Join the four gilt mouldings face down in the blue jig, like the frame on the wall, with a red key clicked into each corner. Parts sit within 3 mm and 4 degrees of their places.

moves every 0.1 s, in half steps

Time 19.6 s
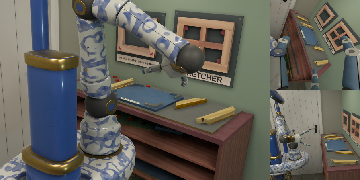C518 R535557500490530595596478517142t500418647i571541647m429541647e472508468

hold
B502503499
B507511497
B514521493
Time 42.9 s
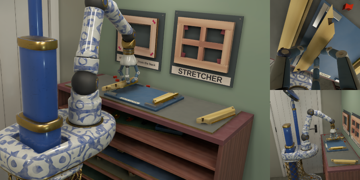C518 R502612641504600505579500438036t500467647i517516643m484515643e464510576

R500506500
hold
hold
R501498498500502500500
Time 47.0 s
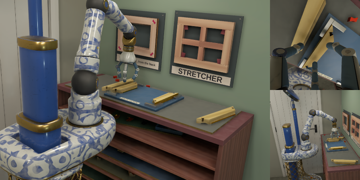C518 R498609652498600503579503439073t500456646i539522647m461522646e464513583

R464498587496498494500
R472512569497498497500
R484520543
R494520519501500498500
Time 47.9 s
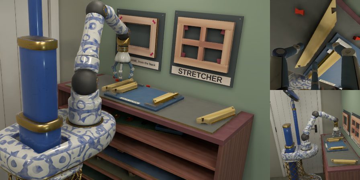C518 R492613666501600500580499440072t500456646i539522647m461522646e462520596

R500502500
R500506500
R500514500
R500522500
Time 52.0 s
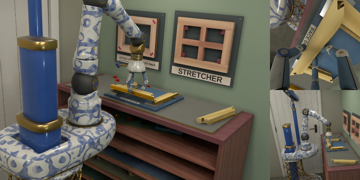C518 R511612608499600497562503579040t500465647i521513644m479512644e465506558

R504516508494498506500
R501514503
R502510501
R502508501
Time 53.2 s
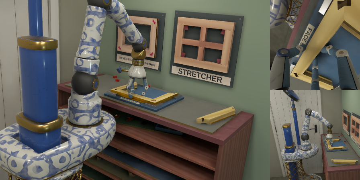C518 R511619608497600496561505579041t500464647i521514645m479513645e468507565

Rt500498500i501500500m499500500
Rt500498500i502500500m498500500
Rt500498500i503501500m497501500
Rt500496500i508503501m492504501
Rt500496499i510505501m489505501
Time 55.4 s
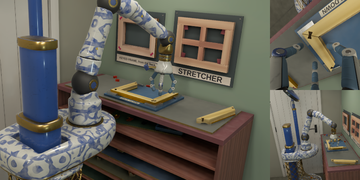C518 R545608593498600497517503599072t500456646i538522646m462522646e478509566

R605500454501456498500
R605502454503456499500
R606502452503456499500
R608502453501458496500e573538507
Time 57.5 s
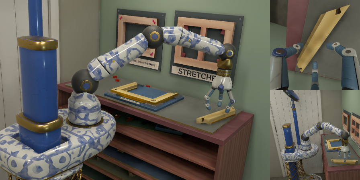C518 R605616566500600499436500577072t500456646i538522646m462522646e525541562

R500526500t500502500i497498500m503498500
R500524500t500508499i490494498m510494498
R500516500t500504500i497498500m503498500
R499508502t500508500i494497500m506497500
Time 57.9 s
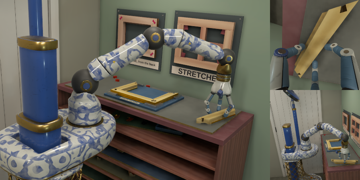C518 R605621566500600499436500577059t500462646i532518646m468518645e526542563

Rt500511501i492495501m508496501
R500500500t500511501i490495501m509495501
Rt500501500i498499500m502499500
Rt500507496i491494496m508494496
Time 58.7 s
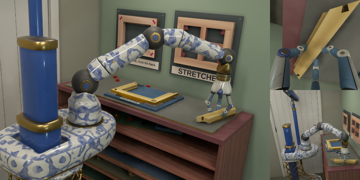C518 R605620566500600499436500577040t500467646i521516644m480515644e525542563

R497456503500502500500i488486494m510487495
R484452516500508500500t500520493i489485494m510486495
R471456533500516500500
R451472556500528500500i489484493m510485494
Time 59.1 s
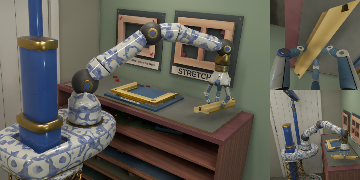C518 R602610570500600500441500581040t500467646i521515644m480515645e521537564

R436488576500538500500
R428496586500544500500i490484494m509485494
R423498589500544500500e441464546
R423498589499544502500i491484494m508485494e442470544
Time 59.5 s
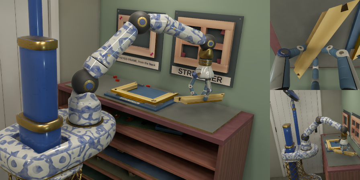C518 R587609588501600500469500595040t500466647i521514645m479514645e508527573

R424498587499546502500e446476537
R426498587500546500500e447480533
R423498589502544501500t500522492i492483494m507485495e450484532
R424498587501544503500
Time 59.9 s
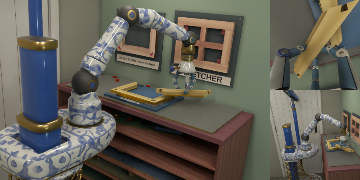C518 R570609608501600500504500600040t500466647i521514645m479514645e496522581

R426498587499546502500
R426500587500546500500i493483494m506484495
R426500587500544500500
R426498586501544503500
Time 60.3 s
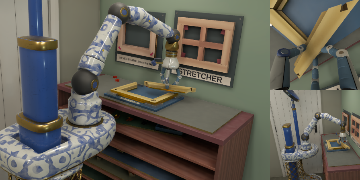C518 R553609628501600499538500593041t500466647i521514645m479513645e486521588

R429498582501542503500i494483494m505484495
R443502566500534500500
R460504546500524500500
R480508523502514501500
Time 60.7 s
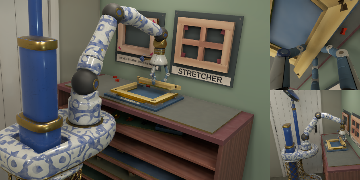C518 R540609643501600499560500580041t500465647i522513645m479513645e480522593

R494510506
hold
R500502500
hold
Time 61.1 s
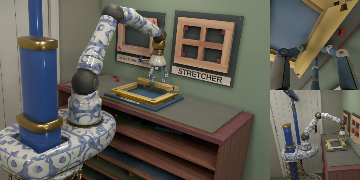C518 R539611644501600500562500578041t500465647i522513645m479513645e480523594

hold
R501504503495498503500
R503512505492498506500
R503518505
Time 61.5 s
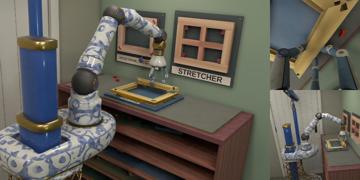C518 R540612644498600497562504579041t500465647i522513645m479513645e481525596

R499516502
R497510497
R499506497
R499506497
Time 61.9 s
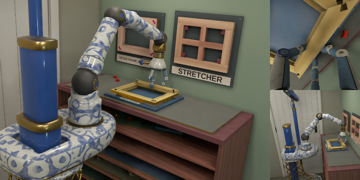C518 R539615644498600497561504579041t500465647i522513645m479513645e482526597

R498510499
R500512500
R500512500
R500508500
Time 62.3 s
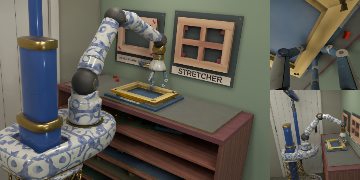C518 R539618644498600496561504579041t500465647i522513645m479513645e482526598

R502506501t500518494i493492497m506492497
Rt500506498i499496499m501496499
R500500500t500499500i501500500m499500500
Rt500499500i501500500m498500500
Rt500499500i502501500m498501500
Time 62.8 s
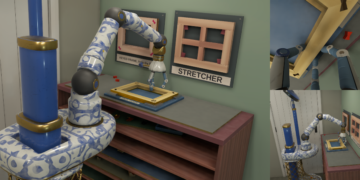C518 R539619644498600496561504579045t500462647i522515645m478514645e482527598

Rt500499500i503501500m497501500
Rt500495500i508504501m492504501
Rt500495500i511505501m490505501
Rt500497499i508504501
Rt500501500i505502501m495502501
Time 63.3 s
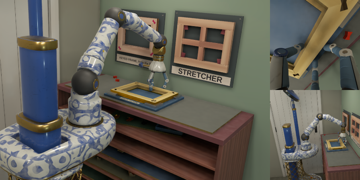C518 R539619644498600496561504579061t500458647i531519646m469519646e482527598

Rt500503500m497501501
hold
hold
hold
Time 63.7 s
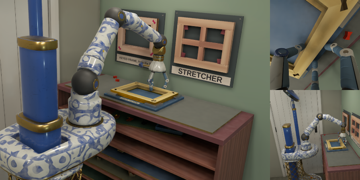C518 R539619644498600496561504579062t500461647i533519647m467519647e482527598

R500492500
R500482500t500503500i498498500m503498500
R497470503t500509500i493496500m507496500
R491462510500502500500t500512500i490494500m511494500
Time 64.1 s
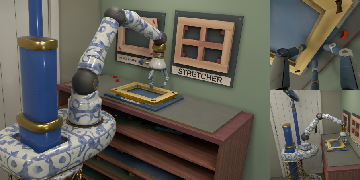C518 R539614645498600497562504579053t500466647i530517647m470517647e482526597

R471460524500504500500t500512500i489494500m511494500
R450466543500504500500t500508500e467496510
R432482560501506498500t500506498i493496497m507496497
R420494573501508498500t500502500i498499500m502499500
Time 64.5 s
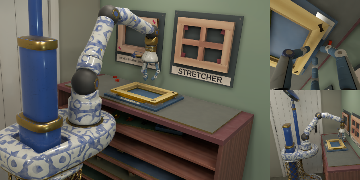C518 R527608656499600497565503576030t500477646i520511645m481512646e475525599

R415498574501510498500t500503499i497498499m503498499
R415500574503510499500t500508497i490494496m510494496
R413500573502508501500t500502501i499499501m501499501
R414500571502508501500t500504499i494497498m506496498
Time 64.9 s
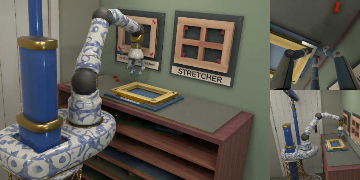C518 R508608672500600498570502571020t500481645i515509645m485509645e468528605

R415500574503508499500t500497502i504502503m496502503
R416502572503508499500
R424508566503508499500
R435516557504506499500
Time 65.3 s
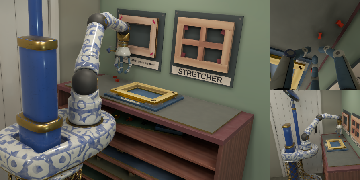C518 R490609688501600499575500567025t500479646i518510647m483510647e461535612

R458524539504504501500
R479530520
R496526511
R504516508
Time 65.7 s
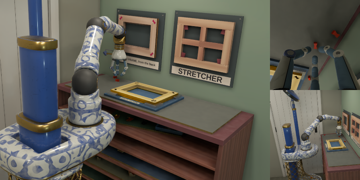C518 R486615692501600500575500566025t500479646i518510647m482510647e460540616

R505506504
hold
R501500498
hold
R500500500
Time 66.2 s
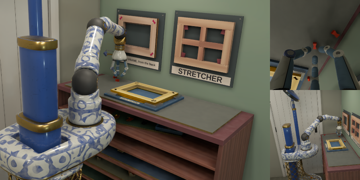C518 R486616693500600500575500566025t500479646i518510647m482510647e460541616

R500506500
R501514498t500502500i498499500m502499500
R501522498t500502499i496498498m504498498
R500526500t500506498i492496496m508495496
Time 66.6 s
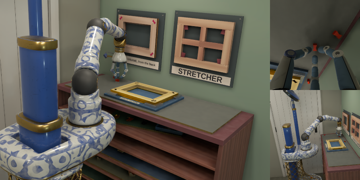C518 R486619693500600500575500566020t500481646i516509646m485509646e460541617

R500524500t500504500i496498500m504498500
R500518500
R501510498t500502501i500500502m501500502
R500504500t500503501i497498501m503498501
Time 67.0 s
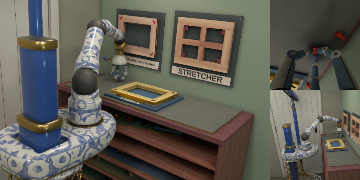C518 R486623693500600500575500566013t500485646i513507646m488507647e460542618

Rt500504500i496498500m504498500
R500500500t500505500i496498500m504497500
Rt500503500m501499500
Rt500503498i495497497m505497497
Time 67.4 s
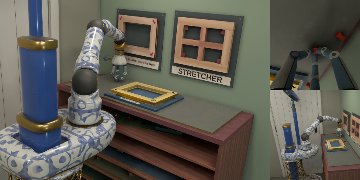C518 R486623693500600500575500566008t500488647i510506647m490506647e460542618

R500498500t500506496i491494494m510494494
R500494500t500509495i487492492m513492492
R500484500t500509495i488493493
R501470498t500507496i491495494m510495494
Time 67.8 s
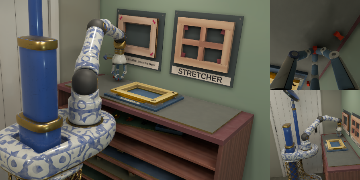C518 R486621693500600500575499566005t500488646i509505646m491505646e460542617

R499458496500502500500t500507497i492495495m509496495e492490493
R499454483498508499500
R498456468498514499500
R500468441500528500500
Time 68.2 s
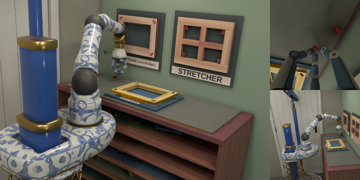C518 R486611687501600500581499559006t500488646i510505646m492505646e458537613

R500482414500540500500
R500490397500546500500
R499496392498548499500t500508496i489494494m510494494
R499500391498550499500t500509495i488493493m512493493
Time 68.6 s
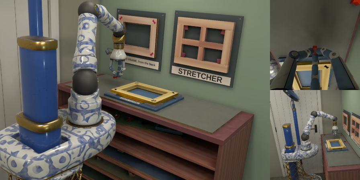C518 R486610665501600501596499527006t500488646i510505646m492505646e453521597

R501500391498550499500t500510495i487493493m512492492
R500498389497550501500
R499498391497550501500
R501498393498550499500
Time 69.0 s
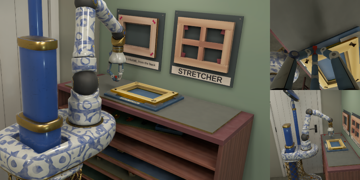C518 R486610640500600501599500489005t500489646i509505646m492505646e453511578

R500498397498548499500
R500500416498538499500
R501500439498528499500
R500504468498516499500
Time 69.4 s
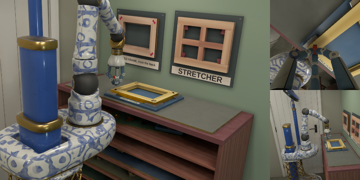C518 R486610624500600501593500463005t500489646i509505646m492505646e459506560

R502506488498506499500t500508496i490494494m511494494
R501504498t500506497i492495495m509495495
hold
hold
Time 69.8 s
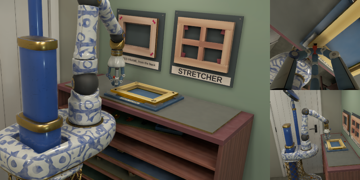C518 R486611623500600500592500462006t500488646i509505646m491505646e459506559

R500504500
R503510499500502500500
R503512499
R500514500500502500500
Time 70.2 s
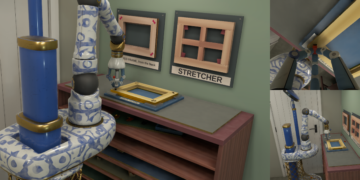C518 R486613623500600500592500461006t500488646i509505646m491505646e458506560

R500512500
R500508500
R500506500
R500506500t500505497i494496496m506496496
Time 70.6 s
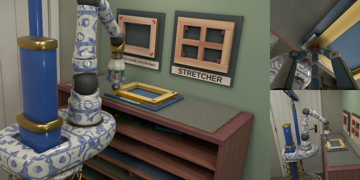C518 R486615623500600500592500460006t500488646i510505646m491505646e458506562

R500504500t500502499i498499499m502499499
Rt500499500i501500500m499500500
Rt500499500i501501500m499501500
Rt500498500i501501500m498501500
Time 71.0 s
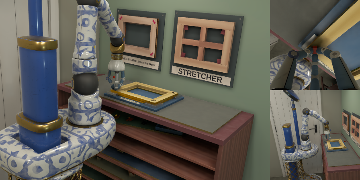C518 R486615623500600500592500461009t500487646i511506646m490506647e457506563

Rt500498500i502501500m498501500
Rt500496500i503502500m497502500
Rt500498500m496502500
Rt500498500
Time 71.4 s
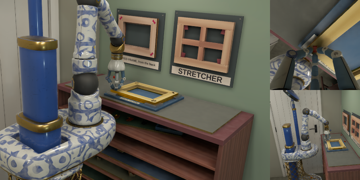C518 R486615623500600500592500461016t500483646i514508646m487507646e457506562

Ri502501500
Rm499501500
Rm499501500
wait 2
R500498500t500504500i496498500m504498500
R499494502
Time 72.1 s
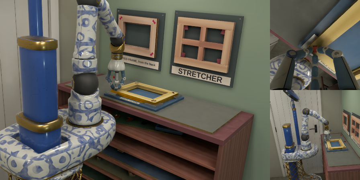C518 R486615623500600500592500460016t500484646i514508646m486508647e458506562

R498490506t500504500
R499492508t500504500i496498500m504497500
R499498508t500504500i496498500m504497500
R501504504t500504500i496498500m504497500
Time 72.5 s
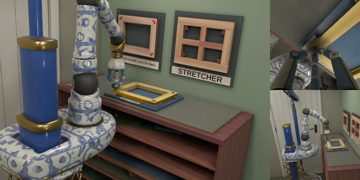C518 R486614625500600500592500461005t500489646i509506647m491505647e457506563

R500506500499500502500t500504500i496497500m505497500
R500508500t500504500i496497500m505498500
R500510500t500505500i496497500m504498500
R500512500t500503499i496498498m504498498
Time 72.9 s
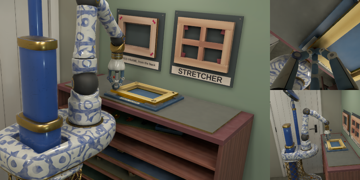C518 R486615625500600500592500460000t500492648i507503647m494503647e457507564

R500516500t500505498i494497497m506497497
R500516500t500507496i491496495m509496495
Rt500509495i489495494m511495494
Rt500510495i488494494m512494494
Rt500511494i488494493m513493493
Ri487493492m514493492
R500508500t500509495i490495494m511495494
R499500502t500499498i499501498m501500498
